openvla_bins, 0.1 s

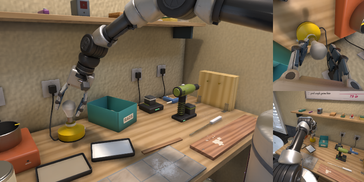R -261 59 744, -45 83 33, -88 -35 -32, 66. Camera 404, 0 -96 -29

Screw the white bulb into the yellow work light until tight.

128 128 128 136 104 126 140
